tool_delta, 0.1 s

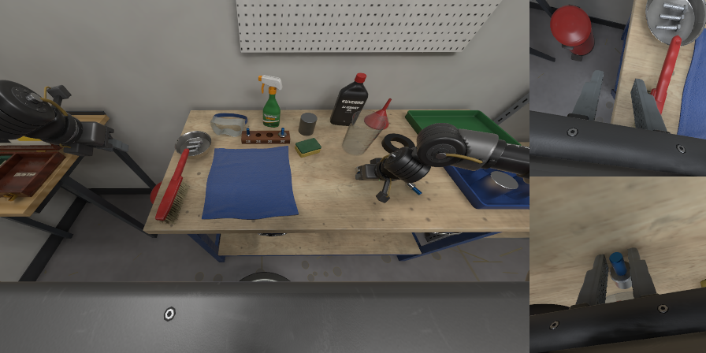R 371 544 387, 1 89 46, -100 0 0, 25. L -420 358 357, 0 88 48, 100 0 -1, 34. Base. Head 0 54. Camera 1461, 0 81 58, 100 0 0

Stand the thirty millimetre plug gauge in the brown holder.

R500500500500500499475 L500500500 B500500500 E501500
